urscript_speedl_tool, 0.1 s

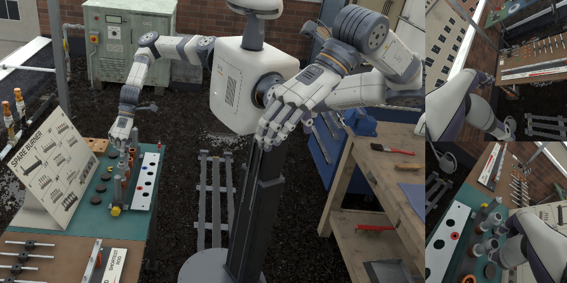R -259 820 1224, 0 100 0, -19 0 -98, 10, tips 15 30 124, 16 64 125, 6 44 63, -10 42 56, -22 42 51. L 171 337 613, 0 100 0, 87 0 49, 96, tips 15 12 123, 21 -106 124, 4 -106 125, -13 -107 122, -28 -104 102. Base. Camera 1832, 5 52 86, 99 -10 0

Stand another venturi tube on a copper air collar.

speedl(in_tool([0.000, 0.000, 0.000, 0.00, 0.00, 0.00]), a=5) # right
rq_move(255) # right
set_thumb([0.000, -0.032, 0.008]) # right
set_index([-0.004, 0.033, 0.007]) # right
set_middle([0.000, 0.000, 0.000]) # right
set_ring([0.000, 0.000, 0.000]) # right
set_little([0.000, 0.000, 0.000]) # right
speedl(in_tool([0.000, 0.000, 0.000, 0.00, 0.00, 0.00]), a=5) # left
rq_move(0) # left
set_thumb([0.000, 0.000, 0.000]) # left
set_index([0.000, 0.000, 0.000]) # left
set_middle([0.000, 0.000, 0.000]) # left
set_ring([0.000, 0.000, 0.000]) # left
set_little([0.000, 0.000, 0.000]) # left
set_base([0.000, 0.000, 0.00])
